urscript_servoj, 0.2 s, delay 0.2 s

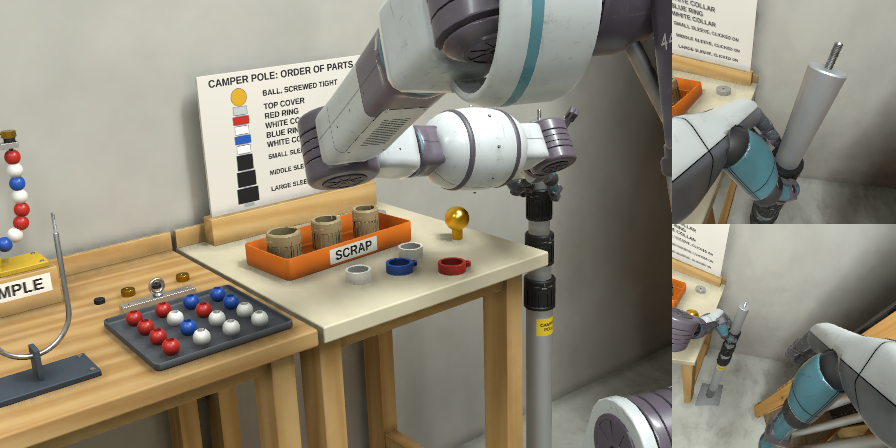R joints 7 106 9 134 70 -56 58, 540 -364 1166, 0 0 -100, 100 0 0, 119, tips 21 -14 152, 30 130 154, 6 130 155. L joints 77 15 -88 88 6 -69 143, 793 -173 898, 44 -56 -70, -78 -62 1, 33, tips 21 -22 153, 21 -94 155, 9 -56 79. Torso joints 526. Camera -815 522 1367, 95 -15 -29, -18 -98 -7
servoj([0.1156, 1.8463, 0.1641, 2.3381, 1.2193, -0.9695, 1.0129]) # right
rq_move(0) # right
set_thumb([0.021, -0.014, 0.152]) # right
set_index([0.030, 0.130, 0.154]) # right
set_middle([0.006, 0.130, 0.155]) # right
servoj([1.3373, 0.2665, -1.5395, 1.5443, 0.1105, -1.2098, 2.5018]) # left
rq_move(184) # left
set_thumb([0.021, -0.022, 0.153]) # left
set_index([0.021, -0.094, 0.155]) # left
set_middle([0.009, -0.056, 0.079]) # left
set_torso([0.526])

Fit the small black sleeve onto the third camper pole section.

servoj([0.1118, 1.8485, 0.1660, 2.3398, 1.2177, -0.9690, 1.0166]) # right
servoj([1.3427, 0.3186, -1.5460, 1.6264, 0.1154, -1.2397, 2.5102]) # left
rq_move(153) # left
set_thumb([0.021, -0.011, 0.153]) # left
set_index([0.021, -0.104, 0.155]) # left
set_middle([0.009, -0.053, 0.089]) # left
